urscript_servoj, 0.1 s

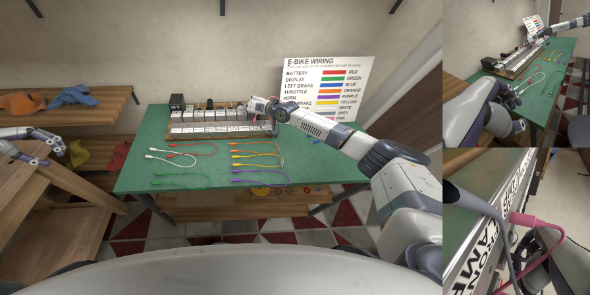R joints 62 43 -74 79 72 -13 -69, 751 -194 68, 87 -9 -49, 14 99 7, 0, tips 15 36 106, 18 57 109, 7 45 63, -10 43 56, -22 42 51. L joints 78 95 -81 83 146 -83 -49, 389 479 183, -25 -49 -84, -75 64 -15, 24, tips 15 -28 124, 21 -66 125, 4 -66 125, -12 -67 122, -27 -69 109. Torso joints 675. Base. Camera 122 -3 540, 61 -3 -79, -5 -100 0
servoj([1.0837, 0.7525, -1.2954, 1.3706, 1.2487, -0.2275, -1.1967]) # right
rq_move(255) # right
set_thumb([0.015, 0.036, 0.106]) # right
set_index([0.018, 0.057, 0.109]) # right
set_middle([0.007, 0.045, 0.063]) # right
set_ring([-0.010, 0.043, 0.056]) # right
set_little([-0.022, 0.042, 0.051]) # right
servoj([1.3536, 1.6584, -1.4169, 1.4537, 2.5560, -1.4458, -0.8563]) # left
rq_move(192) # left
set_thumb([0.015, -0.028, 0.124]) # left
set_index([0.021, -0.066, 0.125]) # left
set_middle([0.004, -0.066, 0.125]) # left
set_ring([-0.012, -0.067, 0.122]) # left
set_little([-0.027, -0.069, 0.109]) # left
set_torso([0.675])
set_base([0.000, 0.000, 0.0000])

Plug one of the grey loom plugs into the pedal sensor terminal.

servoj([1.0805, 0.7498, -1.3084, 1.3589, 1.2645, -0.2256, -1.2115]) # right
set_thumb([0.021, 0.055, 0.093]) # right
set_index([0.023, 0.036, 0.094]) # right
servoj([1.3545, 1.6537, -1.4152, 1.4517, 2.5532, -1.4459, -0.8513]) # left
rq_move(193) # left
set_base([0.000, 0.000, -0.0004])
